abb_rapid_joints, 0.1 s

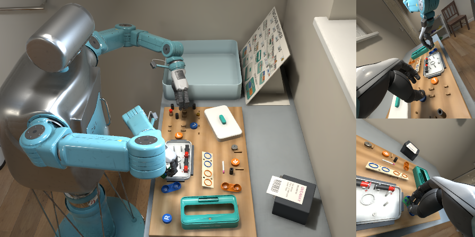R joints 106 17 -114 130 63 -101 151, 389 -102 91, -1 0 -100, 81 -58 0, 9, tips 15 34 124, 23 57 125, 6 58 125. L joints 43 67 -38 120 99 -54 -28, 422 196 131, 0 -25 -97, -42 88 -23, 30, tips 15 -24 124, 23 -69 125, 6 -69 125. Torso joints 268. Base. Camera 513 -891 1067, -7 73 -68, 100 5 -5
T_ROB_R: MoveAbsJ [106.1,16.7,-114.0,129.7,62.7,-101.1,150.5], vmax, fine, tool0;
T_ROB_R: g_MoveTo 8.7;
T_ROB_R: Set_thumb [15.0,33.7,124.1];
T_ROB_R: Set_index [23.3,56.7,125.1];
T_ROB_R: Set_middle [5.7,58.0,125.3];
T_ROB_L: MoveAbsJ [42.8,66.8,-38.3,120.3,99.0,-53.9,-27.6], vmax, fine, tool0;
T_ROB_L: g_MoveTo 29.5;
T_ROB_L: Set_thumb [14.9,-24.4,124.2];
T_ROB_L: Set_index [23.4,-69.0,125.4];
T_ROB_L: Set_middle [5.9,-68.8,125.3];
Set_torso [268.3];
Set_base [0.0,0.0,0.0];

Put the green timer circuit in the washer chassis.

T_ROB_R: MoveAbsJ [107.2,11.0,-114.2,129.0,56.3,-94.7,138.7], vmax, fine, tool0;
T_ROB_R: g_MoveTo 0.0;
T_ROB_R: Set_thumb [15.5,46.7,120.1];
T_ROB_R: Set_index [22.3,50.2,123.1];
T_ROB_R: Set_middle [5.7,51.5,122.3];
T_ROB_L: MoveAbsJ [42.9,66.9,-38.2,120.5,99.0,-53.9,-27.5], vmax, fine, tool0;
T_ROB_L: g_MoveTo 29.7;
T_ROB_L: Set_thumb [14.9,-24.2,124.2];
T_ROB_L: Set_index [23.6,-69.4,124.7];
T_ROB_L: Set_middle [5.9,-69.0,125.3];
Set_torso [267.4];
Set_base [-0.1,-0.1,0.0];
